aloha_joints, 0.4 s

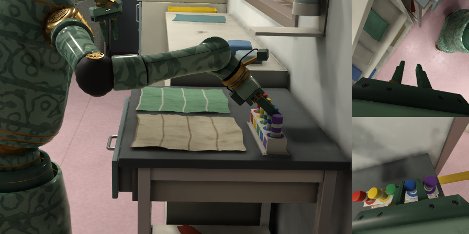R joints 143 105 -120 104 -139 63 17, 521 -643 869, 67 -32 -67, -44 -90 -1, 26. L joints 110 52 -68 137 -130 132 -53, 422 198 921, 17 0 -99, -99 0 -17, 30. Torso joints 152. Base. Camera -284 -1596 1258, 46 83 -32, 88 -48 3
[1.919, 0.910, -1.187, 2.390, -2.275, 2.299, -0.932, 0.27, 2.501, 1.837, -2.090, 1.812, -2.419, 1.098, 0.296, 0.23, 0.152, 0.000, 0.000, 0.000]

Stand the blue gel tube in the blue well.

[1.919, 0.907, -1.189, 2.387, -2.276, 2.300, -0.932, 0.27, 2.492, 1.837, -2.117, 1.808, -2.424, 1.059, 0.326, 0.21, 0.152, 0.000, 0.000, 0.000]
